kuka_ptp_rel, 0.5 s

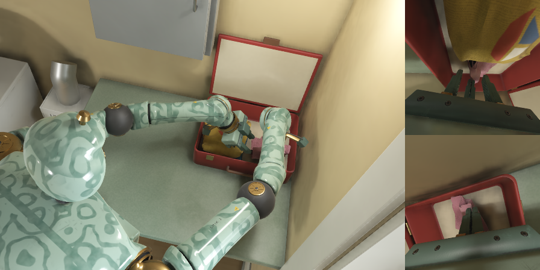R joints 102 15 -103 41 -121 85 74, 728 -233 67, 27 -17 -95, -91 -37 -19, 2. L joints 86 -10 -68 43 83 -67 -4, 674 -142 88, 37 -50 -78, 90 38 18, 45. Torso joints 251. Base. Camera -27 -379 1114, 50 30 -81, 61 -79 8

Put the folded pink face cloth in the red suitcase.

R: PTP_REL {A1 0.02, A2 0.03, A3 -0.01, A4 0.07, A5 0.00, A6 0.01, A7 0.03}
R: GRIP(0.0)
L: PTP_REL {A1 0.45, A2 6.85, A3 1.77, A4 14.09, A5 -0.67, A6 -8.14, A7 9.07}
